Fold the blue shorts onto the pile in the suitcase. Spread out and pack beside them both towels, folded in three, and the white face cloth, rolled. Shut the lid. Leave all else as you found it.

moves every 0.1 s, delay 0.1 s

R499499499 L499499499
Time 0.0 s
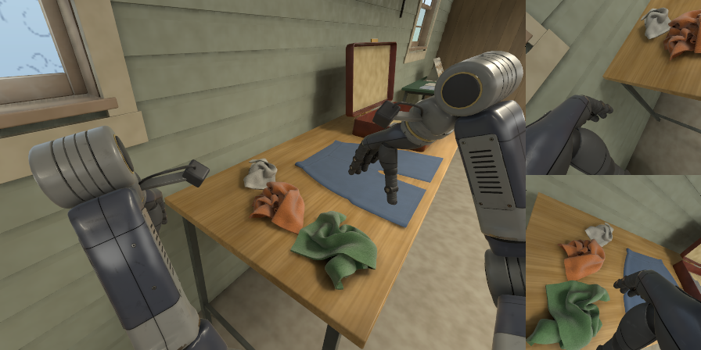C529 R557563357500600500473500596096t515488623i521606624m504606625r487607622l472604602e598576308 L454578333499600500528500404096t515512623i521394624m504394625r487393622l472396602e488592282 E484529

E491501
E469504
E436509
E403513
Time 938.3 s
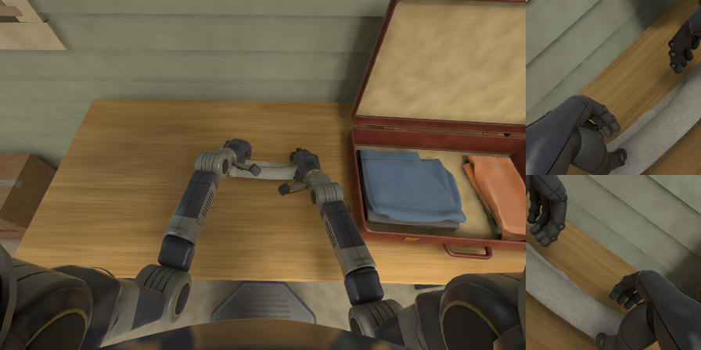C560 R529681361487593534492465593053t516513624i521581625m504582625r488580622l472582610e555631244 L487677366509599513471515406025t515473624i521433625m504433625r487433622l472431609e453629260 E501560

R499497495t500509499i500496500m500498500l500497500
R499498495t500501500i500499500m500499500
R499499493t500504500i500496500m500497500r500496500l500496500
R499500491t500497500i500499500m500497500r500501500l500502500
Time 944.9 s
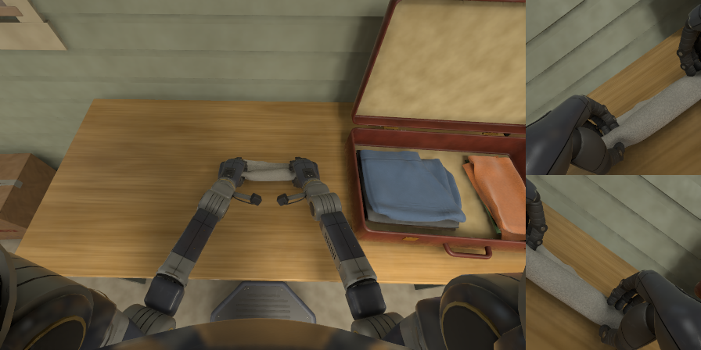C560 R528682356486592537492462592031t515525624i521570625m504571625r488569622l472571610e555630239 L485683355514593535488537408016t516465622i521435624m504433625r487435622l472433610e447630242 E501560

Lt500497500m500503500r500503500l500503500
Rt501508498i500494499l500498500 Lt499500500i500502500m500502500
Rm500498500r500498500 Lt499502500i500501500r500502500l500502500
R500501499t500504499i500495499m500498500l500498500 Lt499503501r500502500
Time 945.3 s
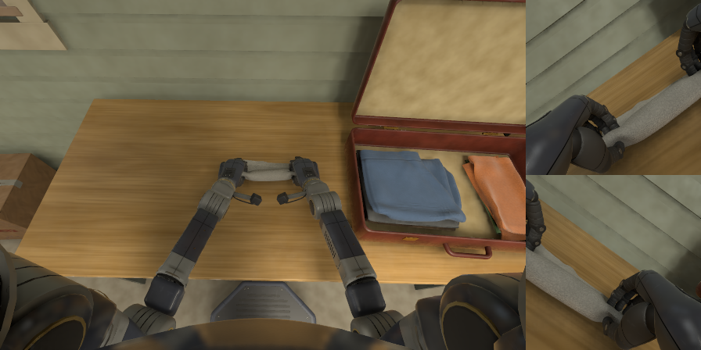C560 R528683357486592536492463592016t516536622i521566624m504568624r488566622l473568610e555630240 L485683355514593535488537408013t516464623i521436624m504435625r487438622l472437610e447630242 E501560

Rm500498500r500498500 Lt499503501
Rt500502500i500497500r500498500l500498499 L500501500i500500501
Rt500500501 Lt499502501i500499501m500500501
Rt500498501i500498500 Ll500501500
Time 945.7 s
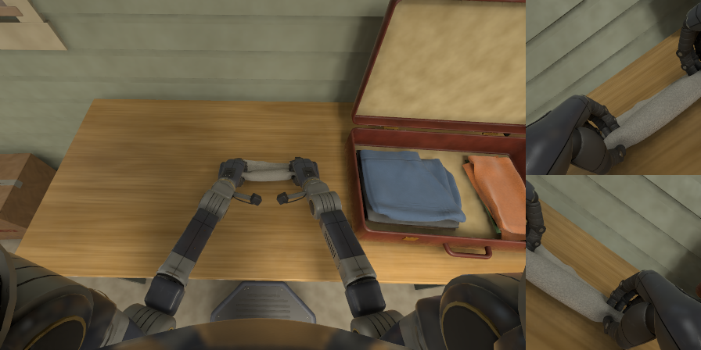C560 R528683357486592536492463592014t516537622i521565625m504567624r488564622l473565609e555630240 L485683356514593535488537408018t516469624i521436625m504436625r487440622l472438610e447630242 E501560

Rt499497501m500499501r500498499l500499500 L500500499i500501500r500501500
Rt499497501i500499500 Lt500499500m500501500r500502500l500502500
Rt499497501
Rr500498500l500499500
Li500501500
Rt500499500i500500501l500499500
R500500499497500500500 L500500499498500500500r500499499l500499500
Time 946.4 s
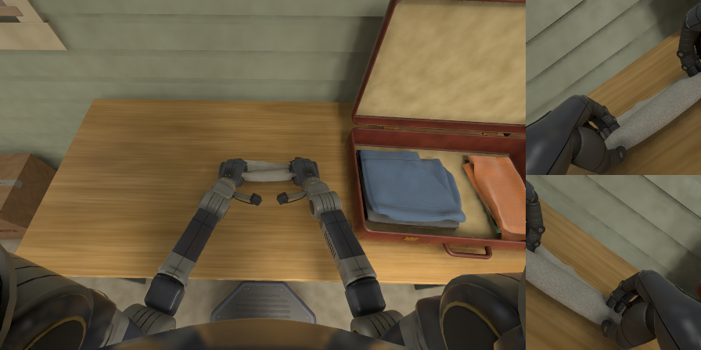C560 R528683357486592536492463592018t515532624i521564625m504566625r488561622l473563609e555630240 L485683356514593535488537408019t515470624i521436625m504436625r487441622l472440609e447630242 E501560

R500500498495500500500 L500499499496500500500t500501500i500499500m500499500r500496500l500495500
R500500498494500500500l500499500 L499499499494500500500t500502500m500498500r500493500l500493500
R500499498492500500500i500499499r500499500 L500498498493500500500t500501500m500499500
R500498497491500500500 L500498498492500500500
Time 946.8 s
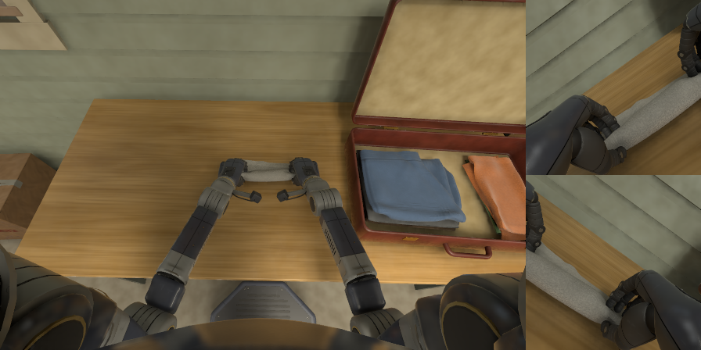C560 R528682356486594531492468594020t515530624i521565626m504566625r488561622l473562609e555631241 L485683355514594530488532406021t515471625i521435626m504435625r487437622l472435610e448631243 E501560

R500499497491500500500 L500498498491501500500i500501500r501500500
R500499497490500500500 L501498498490501500500r500501500
R500498498489500500500 L501498498489500501500i499501500
R500497498489500500500 L500497498489500501500
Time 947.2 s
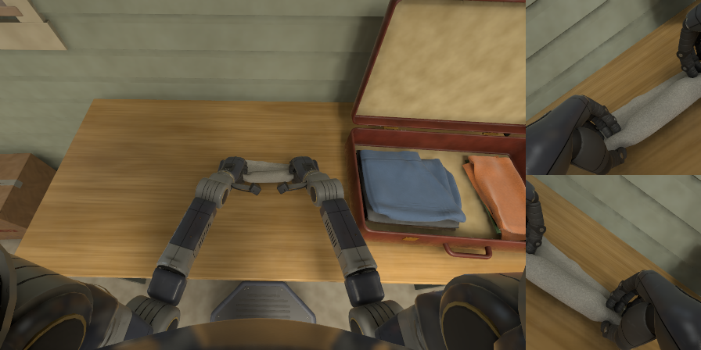C560 R528682355486598517492482598020t515530624i521564625m504566625r488561622l473562609e555631244 L485683354515598517487519403021t515471625i521435626m504435625r488435622l472433610e449631246 E501560

R500498497488500500500 L500497498488500500500
R500498496487500500500 L500498498487500500500
R500498497487499500500 L500498498487500500500
R500499497487499500500 L500498497487500500500
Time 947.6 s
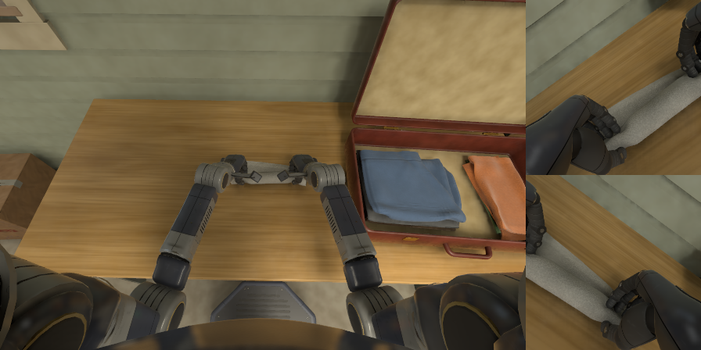C560 R528681353486599499492500600020t515530624i521564625m504566625r488561622l473562609e555630251 L485682352514599499487500401021t515471625i520436626m504435625r487435622l472433610e451630253 E501560

R500499497486500500500 L500499497486500500500
R500499496486500500500 L500499497486500500500i501501500
R500499496486500500500 L500498497486500500500
R500499496485500500500 L500498497486500501500m500501500
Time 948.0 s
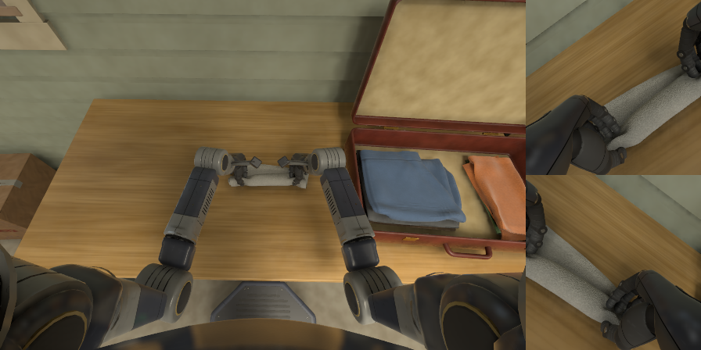C560 R528681351486597479491520598020t515530624i521564625m504566625r488561622l473562609e554629260 L485681351514597478488480403021t515471625i521436626m504435625r487435622l472433610e454629261 E501560

R499499496485500501500 L500499497486500501500i500500499e510492524
R499499497486500501500 L500499497486500500500
R500499497486500500500t500496500i500504500m500501500r499508500l500508500 L501499497486500500500i500499500
R500499499500500500500m500502500r499510500 L500499499500500500500m501500500
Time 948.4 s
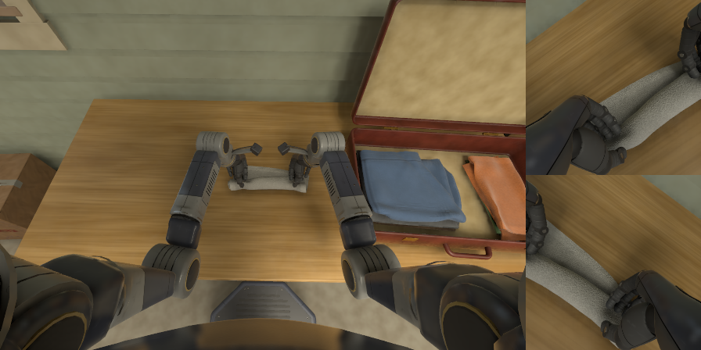C560 R528680349485590458491541591019t515530624i521564625m504566625r488560622l473562609e554626270 L485681349513590458488460409020t515471625i521437625m504436625r487435622l472433610e457626271 E501560

Ri499504501r500509500
Ri499503501
Rr500501500
R500501500r500498500 Lm499500500
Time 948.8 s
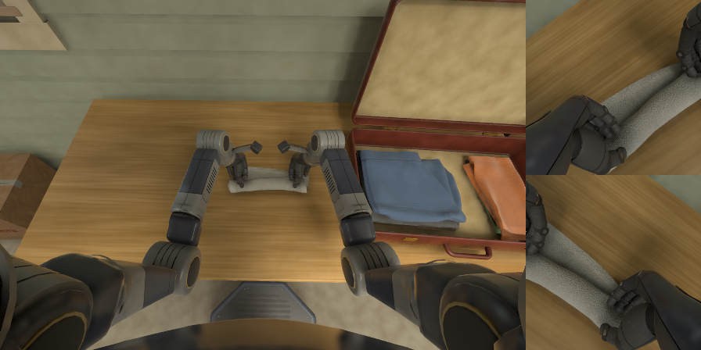C560 R528680349485590458491541591026t515527624i521568625m504567625r488570622l473570609e554626270 L485680349513590458488460409020t515471625i521436625m505436625r487435622l472433610e457626271 E501560

Rr500497500
Ri501501501
Ri501500501m500501501
hold
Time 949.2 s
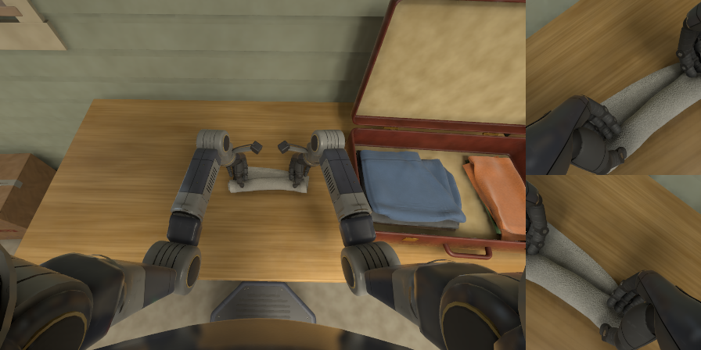C560 R528680349485590458491541591026t515527624i521568626m504567625r488568622l472570609e554626270 L485681349513590458488459409020t515471625i521436625m504436625r487435622l472433610e457626271 E501560

hold
R500500499502500500500t500498500i500502499m500502500r500502500l500501500 L500500499502500500500i500499500m500499500r500499500
R500500500504500499500m500503500l500502500 L500500499504500500500t500501500i500498500m500498500r500498500l500499500
R500499500505500499500i500503499 L500499499506500500500
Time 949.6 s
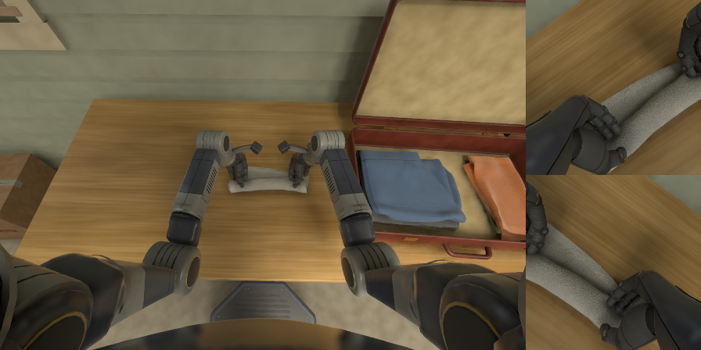C560 R528680349485590459491540591026t515526624i521568626m504567625r488568622l472570609e554626269 L485681349513590459488460409021t515471625i521436625m504436625r487435622l472433610e457627270 E501560

R499499500506500500500m500503501r500501500 L499498499507500500500t500502500i500497501m500498500r500498500l500498500
R500499499507500500500 L499499499507500500500
R500499499508500500500i500499500 L500500499507500500500i499497500
R500499499508500500500 L500499499508500499500t500501500
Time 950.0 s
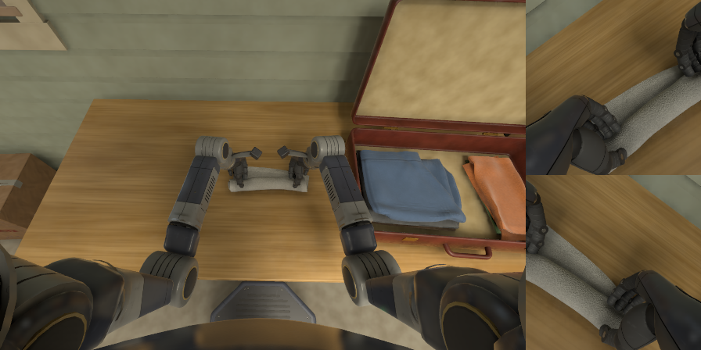C560 R528680350486593467491532595031t515525624i521570625m504571626r488570622l472571609e554628265 L485681349513594468488469406025t515473625i521433626m504433625r487433622l472431610e456628265 E501560

R500498499509500500500m500499499 L499499498509500499500i500499500
R500498499510500500500 L499498498511500500500
R500498498511500500500i500501500m500498499r500498500l500498500 L500497498511500500500i500502500
R500497497513500500500t500504500i500499500m500498500r500495500l500495500 L500497497513500500500
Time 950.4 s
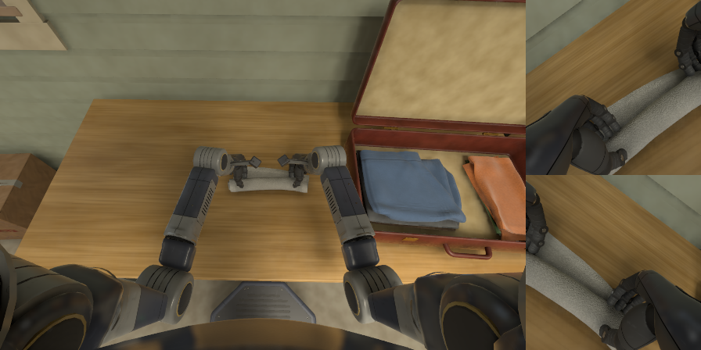C560 R528680350486597482491516598030t515525624i521569625m504570625r488570622l472571609e554630256 L485680349513598483487485402026t515474625i521432626m504433625r487433622l472431610e453630256 E501560

R500497497515500500500t501508498i500496499m500497499 L500498497515499500500t500498500r500503500l500503500
R500497496517500500500t501513497i499493499m500496499 L499498496515499500500t500494499i500503500m500502500r500506500l500506500
R500497495516500499500t500507498i500496499r500498500l500498500 L500497495515500500500t500497500m500503500r500502500l501502500
R500498495513500500500t499494502i500503501m500501501r500499500l500499500 L500498495512500500500t500496499i500502499m500502499r500504500l501504500
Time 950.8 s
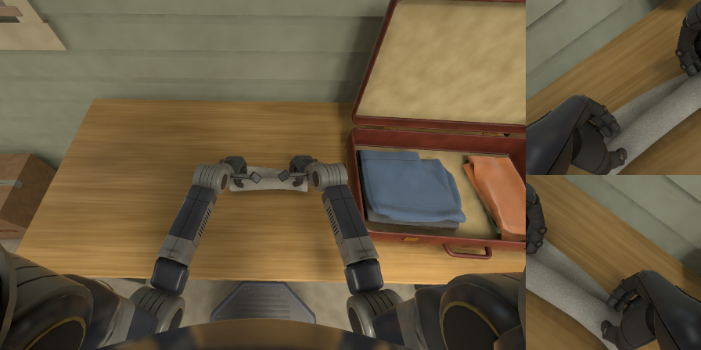C560 R528679350486599502491496600019t516532622i521565624m504567624r488565622l472567609e555631246 L485679349514599502488503401023t515472624i521434625m504433625r487435622l472434610e450631248 E501560

R500499495509500500500t499496502i500502501m500501501r500498500l500498500 L500499496508500500500t500498500i500504500m500503500r500502500l500502500
R501500495505501500500t499496502i500500501m500498501 L500500497i500502500m500501500r500504500l500504500
R500500496501500500500t500502501i500497500m500495500r500496500l500496500 L500501497t500495499i500503500m500501500
R500500497499500500500t500503501i500496500m500495500 L500501497498500500500t500497500i500504500m500505500
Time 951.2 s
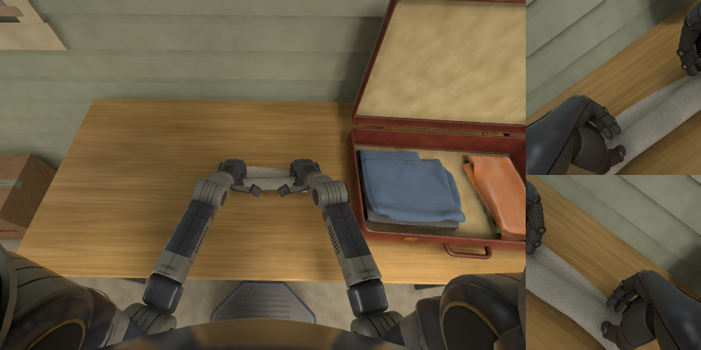C560 R528678349486598517492482598021t515530624i521566625m504566625r488563622l472565609e555630239 L485679349514598514488516402016t515468624i521438625m504437625r487439622l472437610e447630242 E501560

R500500497498500500500t500504500i500496500m500495500 L500500497496500500500i500502500m500501500r500503500l500503500
R500500497496500500500i500496500 L500499498495500500500t501493498i500505498m500503499r500503500
R500500499494500500500t500503499i500499500m500499500r500497500l500497500 L499500499493500500500t501487496i500508498m500504499r500504500l500504500
R500500501491500500500t501509498i500497499m500498499r500496500 L499501501491500500500
